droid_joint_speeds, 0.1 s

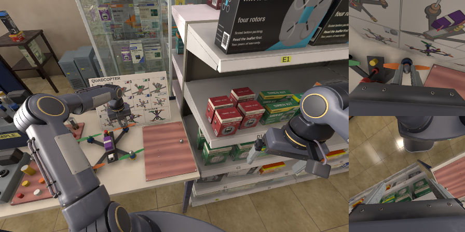R joints -18 -7 3 108 -18 87 23, 307 -204 305, 0 0 -100, 0 100 0, 110. L joints 38 44 28 74 -43 65 -144, 531 421 60, 0 0 -100, 58 -81 0, 18. Torso joints 541. Base. Camera 51 19 701, 68 16 -72, 23 -97 0

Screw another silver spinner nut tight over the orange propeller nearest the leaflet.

[0.00, 0.00, 0.00, 0.00, 0.00, 0.00, 0.00, 0.00, 0.00, 0.00, 0.00, 0.01, 0.00, 0.00, -0.02, 0.70, 0.000, 0.000, 0.000, 0.00]
